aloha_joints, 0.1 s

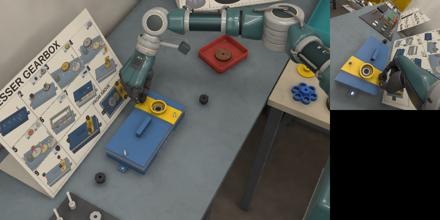R joints 78 41 -83 65 116 -70 -69, 622 -167 77, 0 -1 -100, 9 100 -1, 12, tips 14 27 124, 16 65 126, 6 43 72, -10 40 64, -21 39 58. Torso joints 707. Base. Camera 171 486 1043, 30 -53 -79, -87 -50 0
[1.361, 0.720, -1.443, 1.128, 2.020, -1.222, -1.206, 0.12, 0.014, 0.027, 0.124, 0.016, 0.065, 0.126, 0.006, 0.043, 0.072, -0.010, 0.040, 0.064, -0.021, 0.039, 0.058, 0.707, 0.000, 0.000, 0.000]

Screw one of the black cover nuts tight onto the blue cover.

[1.398, 0.844, -1.544, 1.371, 1.867, -0.912, -0.691, 0.00, 0.016, 0.043, 0.120, 0.017, 0.048, 0.120, 0.006, 0.043, 0.069, -0.010, 0.040, 0.061, -0.021, 0.039, 0.056, 0.708, 0.000, 0.000, 0.000]
